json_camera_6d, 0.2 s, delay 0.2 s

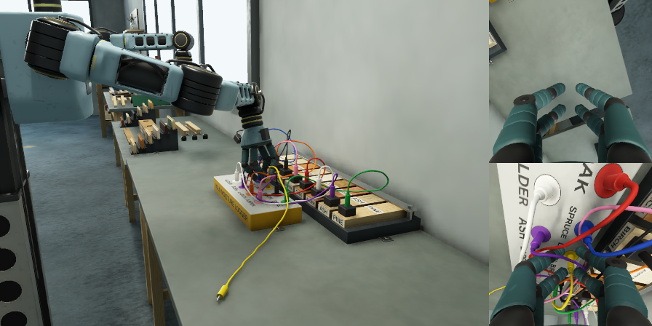R 51 31 1147, 20 98 4, 77 -18 62, 14, tips 19 -15 131, 19 15 131, -19 12 131, -19 -12 131. L -214 -214 1493, 1 98 18, -100 -1 9, 14, tips 19 15 131, 19 -15 131, -19 -15 131, -19 15 131. Base. Camera 419, -2 -96 -27
{"right": {"position": [0.051, 0.031, 1.147], "rotation": [-0.609, 0.097, 0.787, 0.767, -0.184, 0.615], "gripper": 0.014, "thumb": [0.019, -0.015, 0.131], "index": [0.019, 0.015, 0.131], "middle": [-0.019, 0.012, 0.131], "ring": [-0.019, -0.012, 0.131]}, "left": {"position": [-0.214, -0.214, 1.493], "rotation": [-0.087, 0.184, -0.979, -0.996, -0.009, 0.086], "gripper": 0.014, "thumb": [0.019, 0.015, 0.131], "index": [0.019, -0.015, 0.131], "middle": [-0.019, -0.015, 0.131], "ring": [-0.019, 0.015, 0.131]}, "base": [0.000, 0.000, 0.000]}

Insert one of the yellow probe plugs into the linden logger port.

{"right": {"position": [0.051, -0.014, 1.135], "rotation": [-0.609, 0.097, 0.787, 0.767, -0.183, 0.615], "gripper": 0.014, "thumb": [0.019, -0.015, 0.132], "index": [0.019, 0.015, 0.131], "middle": [-0.019, 0.019, 0.131], "ring": [-0.019, -0.015, 0.131]}, "left": {"position": [-0.214, -0.214, 1.491], "rotation": [-0.086, 0.185, -0.979, -0.996, -0.010, 0.086], "gripper": 0.013, "thumb": [0.019, 0.015, 0.132], "index": [0.019, -0.015, 0.131], "middle": [-0.019, -0.016, 0.131], "ring": [-0.019, 0.015, 0.131]}, "base": [0.000, 0.000, 0.000]}
